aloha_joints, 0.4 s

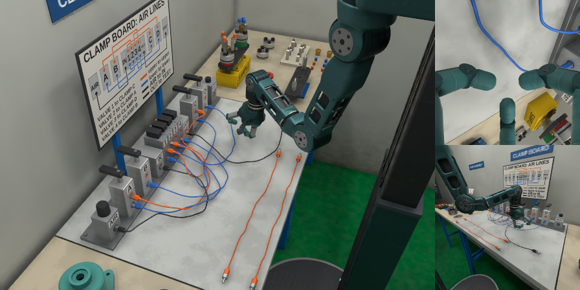R joints 32 7 101 1 -111 3, 435 -226 65, 50 -34 -80, 65 -46 61, 29, tips 0 -23 136, 20 11 137, -20 11 136. Torso joints 792. Base. Camera 29 923 973, 31 -71 -64, -92 -40 0
[0.565, 0.128, 1.762, 0.016, -1.937, 0.050, 0.19, 0.000, -0.023, 0.136, 0.020, 0.011, 0.137, -0.020, 0.011, 0.136, 0.792, 0.000, 0.000, 0.000]

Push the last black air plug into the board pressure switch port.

[0.768, 0.081, 1.811, 0.032, -1.932, 0.164, 0.20, 0.000, -0.023, 0.137, 0.019, 0.011, 0.137, -0.020, 0.012, 0.137, 0.792, 0.000, 0.000, 0.000]
